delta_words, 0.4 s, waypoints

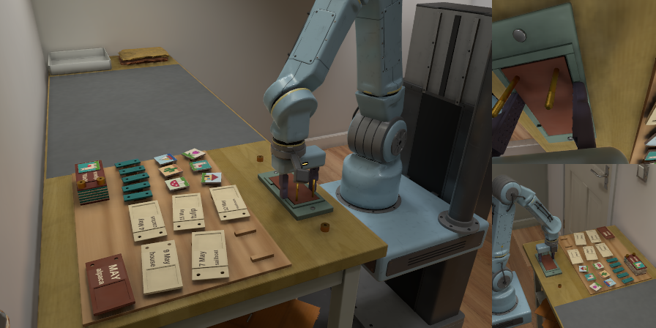R 80 442 744, 0 100 0, -92 0 -39, 57. Camera 1247, 0 45 89, 100 1 0

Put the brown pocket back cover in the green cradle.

R up 2 open 15
